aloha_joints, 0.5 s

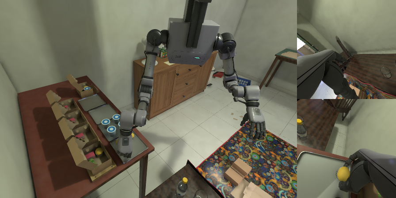R joints 20 6 82 3 -81 -19, 537 -336 835, -25 -23 -94, 93 22 -31, 25, tips 15 19 124, 23 73 126, 5 43 74, -11 40 66, -27 38 59. L joints -16 28 133 13 -67 20, 420 340 956, 18 0 -98, -98 0 -18, 96, tips 15 12 123, 26 -105 124, 5 -106 125, -16 -106 122, -40 -102 103. Torso joints 503. Base. Camera 1041 -210 1583, -81 -3 -59, -6 100 5
[-0.284, 0.483, 2.316, 0.223, -1.171, 0.351, 1.00, 0.015, 0.012, 0.123, 0.026, -0.105, 0.124, 0.005, -0.106, 0.125, -0.016, -0.106, 0.122, -0.040, -0.102, 0.103, 0.354, 0.103, 1.427, 0.053, -1.418, -0.330, 0.26, 0.015, 0.019, 0.124, 0.023, 0.073, 0.126, 0.005, 0.043, 0.074, -0.011, 0.040, 0.066, -0.027, 0.038, 0.059, 0.503, 0.000, 0.000, 0.000]

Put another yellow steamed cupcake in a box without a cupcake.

[-0.283, 0.481, 2.315, 0.223, -1.172, 0.349, 1.00, 0.015, 0.012, 0.123, 0.026, -0.105, 0.124, 0.005, -0.106, 0.125, -0.016, -0.106, 0.122, -0.040, -0.102, 0.103, 0.360, 0.107, 1.468, 0.057, -1.464, -0.328, 0.09, 0.015, 0.022, 0.124, 0.023, 0.069, 0.125, 0.005, 0.043, 0.071, -0.011, 0.040, 0.063, -0.027, 0.038, 0.058, 0.503, 0.000, 0.000, 0.000]
